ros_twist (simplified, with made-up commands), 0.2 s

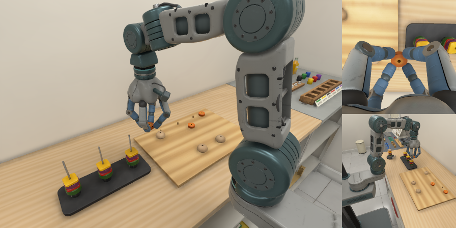R 564 79 168, 0 0 -100, 73 69 0, 26, tips 0 -23 156, 22 0 156, 0 22 156, -21 0 156. Base. Camera 115 343 516, 67 -53 -52, -62 -78 -1

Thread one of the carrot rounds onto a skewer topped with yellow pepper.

twist: {linear: {x: 0.017, y: 0.222, z: 0.070}, angular: {x: 0.00, y: 0.00, z: 0.00}}
gripper: {position: 0.011}
thumb: {thumb_x: 0.000, thumb_y: 0.000, thumb_z: 0.000}
index: {index_x: 0.000, index_y: 0.000, index_z: 0.000}
middle: {middle_x: 0.000, middle_y: 0.000, middle_z: 0.000}
ring: {ring_x: 0.000, ring_y: 0.000, ring_z: 0.000}
cmd_vel: {linear: {x: 0.000, y: 0.000}, angular: {z: 0.00}}
